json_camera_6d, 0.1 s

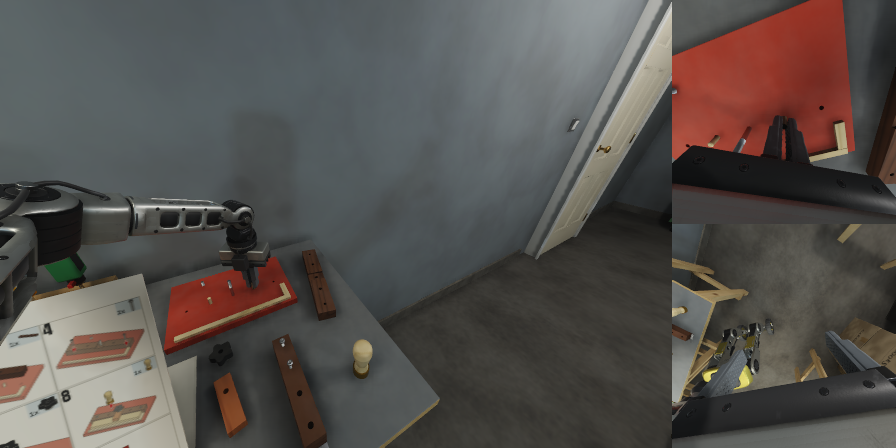R 494 21 46, 0 88 48, 96 14 -26, 110. L -232 161 622, 0 87 48, 100 2 -2, 7. Base. Head 17 29. Camera 483, 0 -88 -48
{"right": {"position": [0.494, 0.021, 0.046], "rotation": [0.293, -0.461, 0.838, 0.956, 0.141, -0.257], "gripper": 0.110}, "left": {"position": [-0.232, 0.161, 0.622], "rotation": [0.030, -0.484, 0.874, 1.000, 0.017, -0.025], "gripper": 0.007}, "base": [0.000, 0.000, 0.000], "head": [0.298, 0.503]}

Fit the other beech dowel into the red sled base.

{"right": {"position": [0.494, 0.021, 0.047], "rotation": [0.293, -0.461, 0.838, 0.956, 0.141, -0.256], "gripper": 0.110}, "left": {"position": [-0.232, 0.166, 0.624], "rotation": [0.031, -0.484, 0.874, 1.000, 0.017, -0.026], "gripper": 0.000}, "base": [0.000, 0.000, 0.000], "head": [0.297, 0.503]}
